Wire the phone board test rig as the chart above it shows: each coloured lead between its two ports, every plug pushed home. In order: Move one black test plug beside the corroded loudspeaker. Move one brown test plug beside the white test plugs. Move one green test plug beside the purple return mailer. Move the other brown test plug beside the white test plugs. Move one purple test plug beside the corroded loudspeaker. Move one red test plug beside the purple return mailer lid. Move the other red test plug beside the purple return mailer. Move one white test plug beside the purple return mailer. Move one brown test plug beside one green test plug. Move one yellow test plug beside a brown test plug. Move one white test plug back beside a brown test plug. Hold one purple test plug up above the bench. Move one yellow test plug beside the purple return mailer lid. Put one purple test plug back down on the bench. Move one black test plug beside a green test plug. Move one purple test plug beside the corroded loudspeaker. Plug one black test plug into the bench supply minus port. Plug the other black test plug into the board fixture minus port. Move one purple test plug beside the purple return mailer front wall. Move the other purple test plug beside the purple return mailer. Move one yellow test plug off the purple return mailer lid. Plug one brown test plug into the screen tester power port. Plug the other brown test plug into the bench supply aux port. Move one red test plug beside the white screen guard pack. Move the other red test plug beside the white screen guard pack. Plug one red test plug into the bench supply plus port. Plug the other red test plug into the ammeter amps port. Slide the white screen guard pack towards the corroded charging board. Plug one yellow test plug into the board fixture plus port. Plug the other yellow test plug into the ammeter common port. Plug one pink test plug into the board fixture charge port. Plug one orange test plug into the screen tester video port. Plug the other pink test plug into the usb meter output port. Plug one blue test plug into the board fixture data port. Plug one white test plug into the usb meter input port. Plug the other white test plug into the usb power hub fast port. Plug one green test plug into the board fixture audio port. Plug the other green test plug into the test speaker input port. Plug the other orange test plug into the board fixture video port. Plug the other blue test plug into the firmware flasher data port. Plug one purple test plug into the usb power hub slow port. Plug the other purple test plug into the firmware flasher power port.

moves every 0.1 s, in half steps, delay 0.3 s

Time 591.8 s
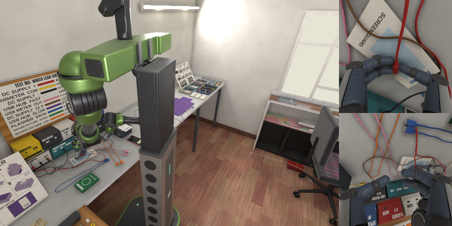C530 R390712510453588502460480411022t500480630i512519631m488519630e492667516 L346741496497600504495504400007t500513626i512489629m488489630e396658445

hold
Lt500498500i500502500m500502500
Lt500501500i500501500m500501500
Lt500502500i500499500m500498500
Lt500503500i500497500m500497500
Lt500503501i500496501
Lm500497501
L502504496t500503502m500497502
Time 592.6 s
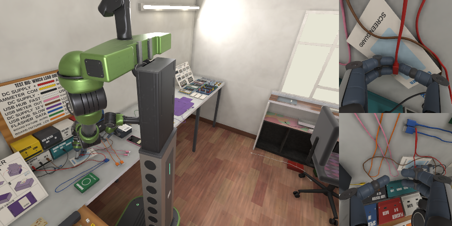C530 R390712510453588502460480411022t500480630i512519631m488519630e492667516 L346742496497600504495504400007t500513625i512489628m488489629e396658445

L502498496i500497502m500497502
L502496496499502496500t500504502i500497502m500497502
L502492498500502488500i500497502m500497501
L502492498499502480500t500503502i500497501m500497501
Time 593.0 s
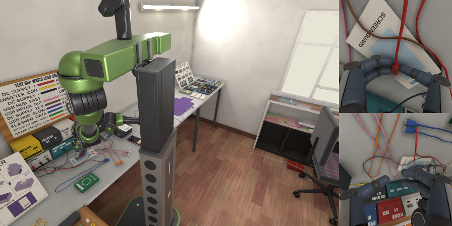C530 R390712510453588502460480411022t500480630i512519631m488519630e492667516 L346742496497600504495504400010t500514625i512487628m488487628e396658445

L500492498499500474500i500499500m500498500
L500494498499500476500t500499501i500498500m500498500
L500498498t500500501
L502504498t500500502i500498501m500498501
